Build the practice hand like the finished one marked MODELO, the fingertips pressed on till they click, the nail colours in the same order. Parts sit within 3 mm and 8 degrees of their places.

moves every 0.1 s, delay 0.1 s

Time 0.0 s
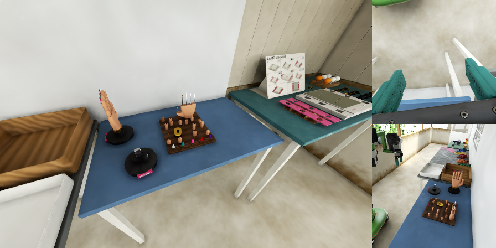C539 R479565223500600500411500454094e513516149 E473539

hold
R500498500
R500493500e500494500
R500487500e500487500
R500482500e500481500
R500477500e500478500
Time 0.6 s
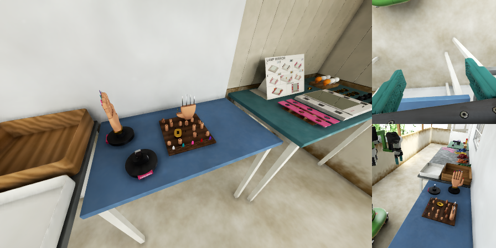C539 R479564223500600500411500454094e513517149 E473539

R501473500e500476500
R501474500e500476500
R500476500e500476500
R500476500e500476500
R500476500e500477500
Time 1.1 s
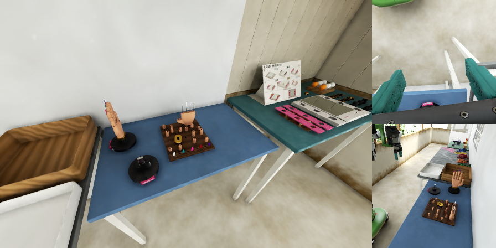C539 R479563223500600500411500454094e513517149 E473539

R500478500e500478500
R500478500e500478500
R500478500e500478500
R500479500e500479500
R500480500e500480500
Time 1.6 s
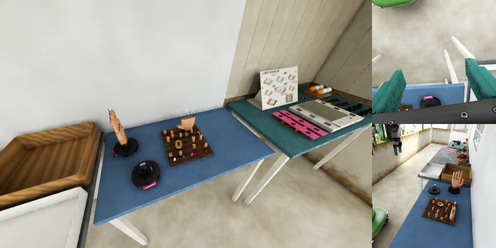C539 R479563223500600500411500454094e513515149 E473539

R500480500e500480500
R500480500e500480500
R500480500e500480500
R500481500e500481500
R500484500e500483500
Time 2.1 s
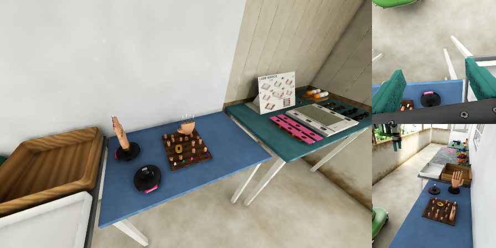C539 R479563223500600500411500454094e513515149 E473539

R500490500e500487499
hold
R501499500
hold
hold
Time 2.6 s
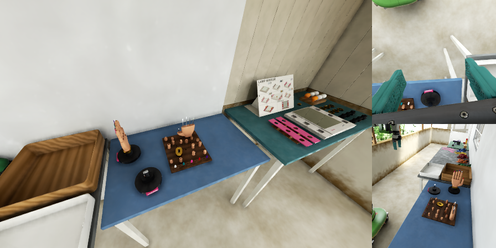C539 R479565223500600500411500454094e513516149 E473539

hold
hold
B502499500
B506495500
B511490500
B517486500
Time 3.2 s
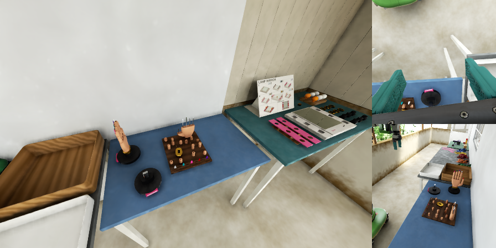C539 R479564223500600500411500454094e513516149 E473539

B522482500
B527479500
B531475500
B535472500
B538469500
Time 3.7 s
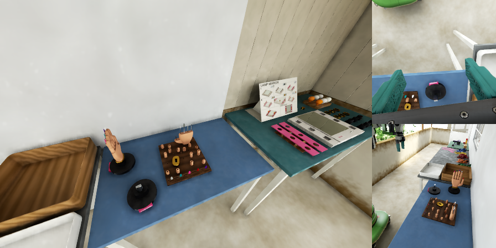C539 R479564223500600500411500454094e512516146 E473539

B541467500
B543465500
B544464499
B545464499
B545464500
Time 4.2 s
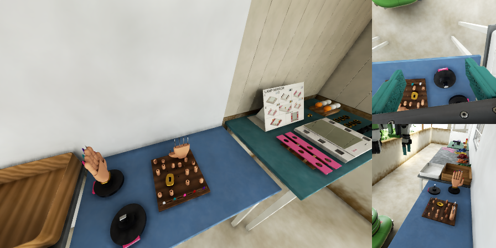C539 R479564223500600500411500454094e512516145 E473539

B544464500
B543465500
B541467500
B538470500
B534472500
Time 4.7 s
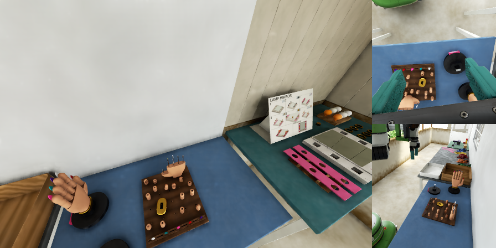C539 R479564223500600500411500454094e513516149 E473539

B530475500
B526479500
B522483500
B517487500
B511491500
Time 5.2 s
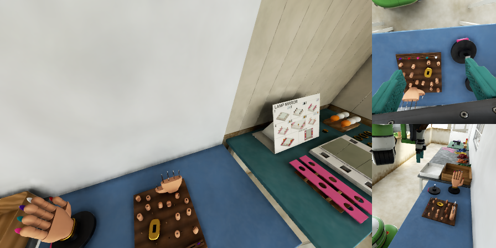C539 R479564223500600500411500454094e513516148 E473539

B505495500
hold
hold
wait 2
E503502
E521511
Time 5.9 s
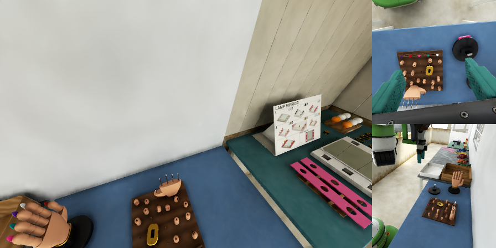C539 R479564223500600500411500454094e513516149 E473539

E552527
E585544
E607556
E611558
E595550
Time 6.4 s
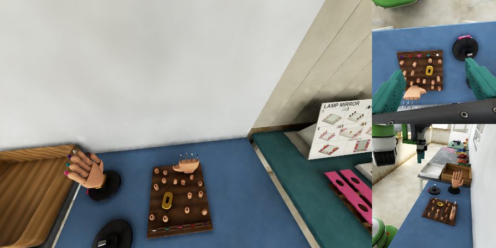C550 R478561234500600500401500488094e483512152 E494550

E563534
hold
hold
hold
hold
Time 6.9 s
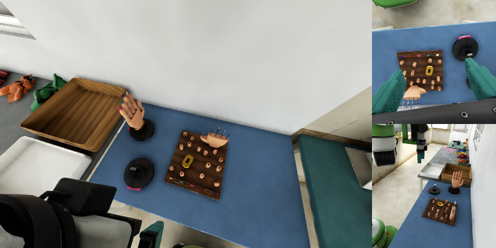C559 R480558243500600500401500516094e462509163 E510559

hold
hold
R497509504500501500462
R494520509500502500500
R494532516500504500500
R496540522500506500500e489523523
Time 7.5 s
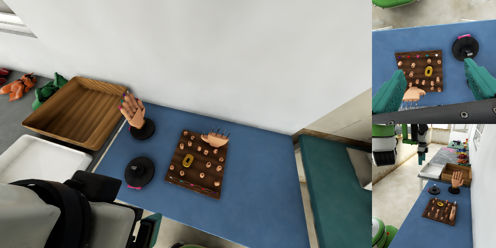C559 R478566247500600500402500519083e459515167 E510559

R503544528500507500500e488522530
R511543530500507501500
R518540531501507501500
R523537532501508500500
R525536532500508500500
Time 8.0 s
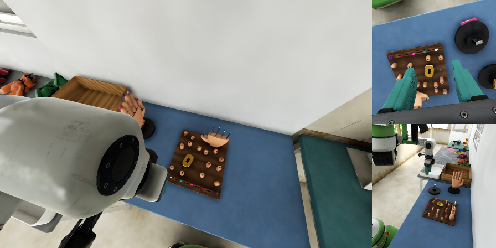C559 R484588262500600500405500532056e454527186 E510559

R525536532500507500500e497519545
R524537532500507500500
R524537532501508500500
R524537532501508500500
R522538530501507500500
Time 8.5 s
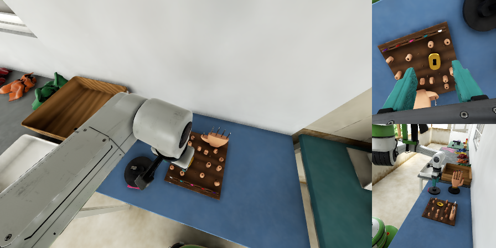C559 R497608279500600500411500545056e454539210 E510559

R519541528500506500500
R516545524500506500500e512525531
R512548517501505500500e512525522
R507548510501503500500
R503543505
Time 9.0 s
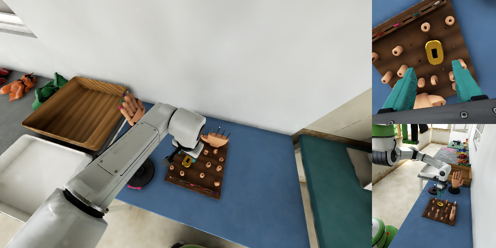C559 R504632290500600500416500554056e460553224 E510559

R501536502
R501526501
R500517500
R500509500
hold
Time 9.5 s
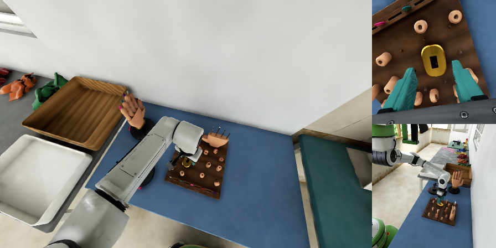C559 R505645291500600500416500554056e463560224 E510559

hold
hold
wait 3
R500508500500501500500
R500518500
R501523500500501500500
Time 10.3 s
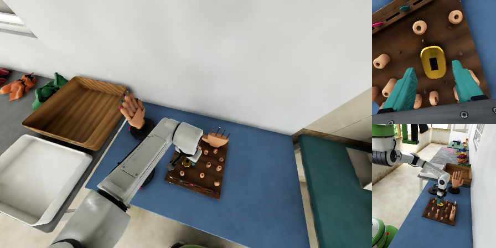C559 R504647291500600500416500554056e463561224 E510559

R501522500500501501500e505508504
R500518500
R500513500
R500507499
hold
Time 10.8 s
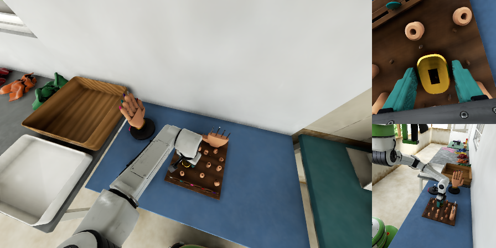C559 R505657291499600500416499555056e466566226 E510559

R500500500
R500500500500500500479
hold
R500499500
hold
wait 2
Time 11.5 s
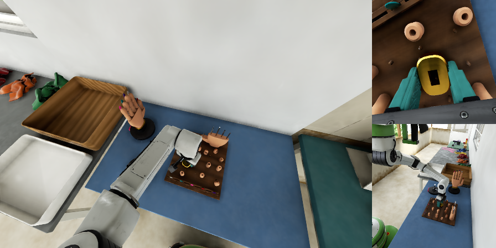C559 R505657291499600500416499555043e466566225 E510559

hold
hold
R500490500500500499490
R499479500500501499500
R489469498500507500500
R478466495500513500500
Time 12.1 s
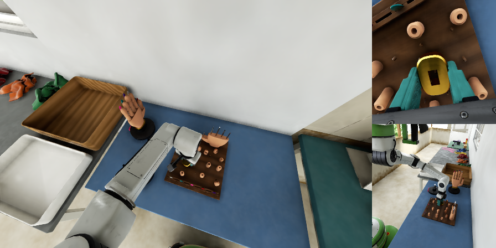C559 R503650291500600500419500558043e463562224 E510559

R465467492500519500500
R458472491499523500500
R454476490499526500500
R452479490500527500500e489474478
R451481489500528500500e491477478
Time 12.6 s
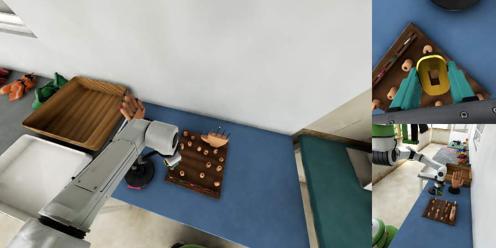C559 R484636287500600500445500584043e457551215 E510559

R450481489500528500500e493480479
R451481490500528500500e495483481
R452483490500528500500e496485482
R455488490500526500500e497489486
R459494491500523500500
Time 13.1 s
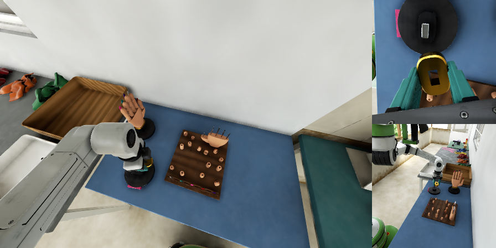C559 R458627281500600499492501600043e454540205 E510559

R469504494500518500500
R480514496501512501500
R491518498
R497514499500502501500
R501508500
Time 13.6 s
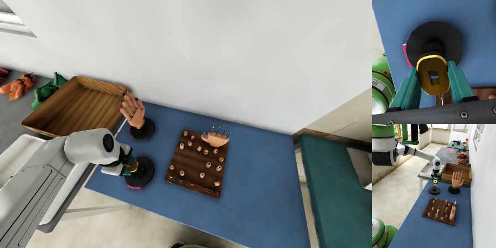C559 R446631278500600500515500599043e454542202 E510559

hold
hold
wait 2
R500506500
R500513501
R500515501
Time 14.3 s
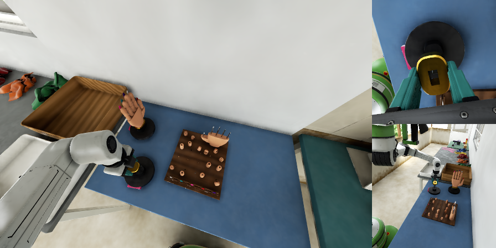C559 R447634279499600500516500599043e454544202 E510559

R501513500
R501517500e503509502
R500522500e503510506
R500521500
R500516500501500500500
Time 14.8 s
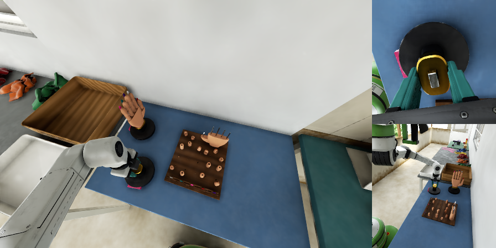C559 R447644279500600500515500599043e456549205 E510559

R500508500
hold
hold
R500500500500500500512
hold
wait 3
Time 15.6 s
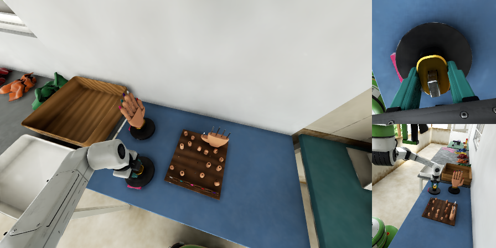C559 R447647279500600501515500599049e456552205 E510559

hold
hold
hold
R500489499499500500500
R501478499
R502466501
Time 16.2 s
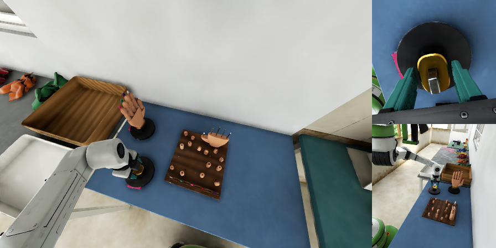C559 R447643279500600500515500599055e456549204 E510559

R507461503500500500468e495476495
R520462508500501500500e496476502
R534467512e497478508
R543475516500502499500e499485515
R544480516500502499500e500489517
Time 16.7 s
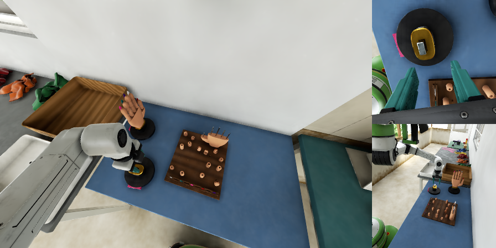C559 R457627283499600500517500599048e454540205 E510559

R539485515500502500500
R533489512
R526491509
R522493508500501499500
R520493508
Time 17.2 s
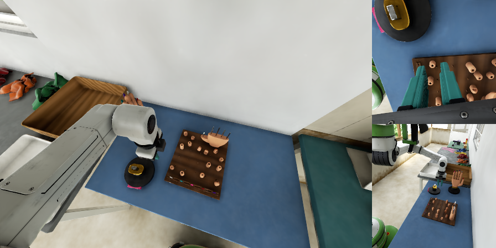C559 R476620290500600500519500598023e454536214 E510559

R519494507500501500500
R518494506500501500500
R518494507
R518494507500501500500
R518494506e503508509
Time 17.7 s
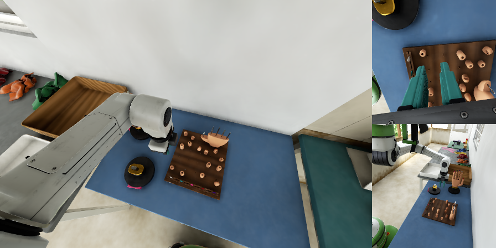C559 R484617293500600500521500598023e455535219 E510559

R518494506500501500500e503510508
R518494507e504505512
R520493508500501500500e505508513
R522493507e506513513
R523493508500501500500
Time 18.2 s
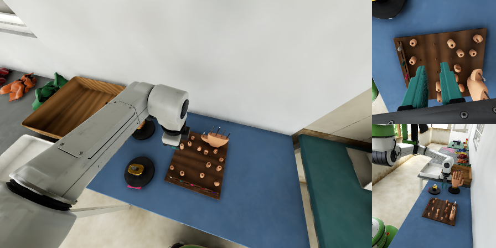C559 R496613297500600500522500597023e458540225 E510559

R523493509500501500500
R525492509
R528491510500501500500
R534489513500502500500e512510524
R539487515500502500500e516512529
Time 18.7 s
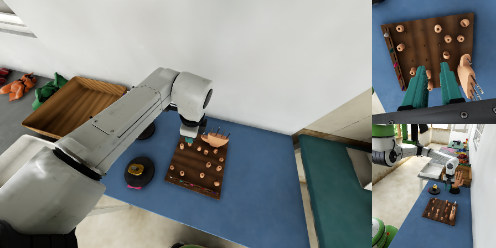C559 R510609303500600500525500597023e462542236 E510559

R545486516500502499500e519503535
R547486517500502500500e522496539
R548489518500502500500e525497539
R546494517500502500500e527498537
R536506513500502500500
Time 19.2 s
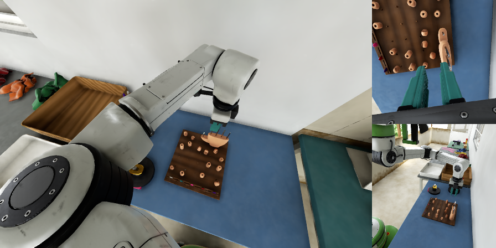C559 R532603311500600500528500596023e471542252 E510559

R524515508
R511518504
R503515501
R500509500
hold
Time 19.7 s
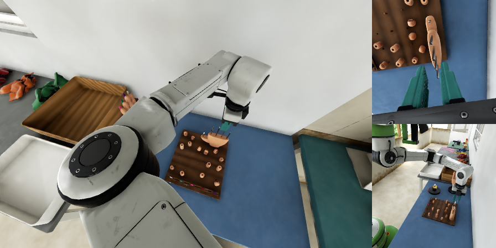C559 R540610314500600500529501596023e479546260 E510559

hold
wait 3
R500506500
R501514501500501500500
R501518501
R501517500
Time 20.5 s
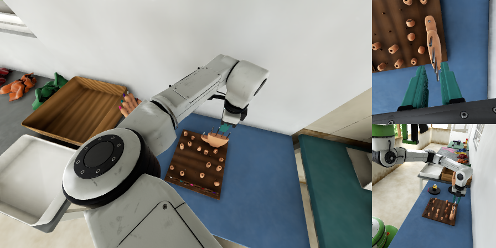C559 R540613315500600500529500596023e479548260 E510559

R500514499
R500511500
R500506500
hold
R500500499
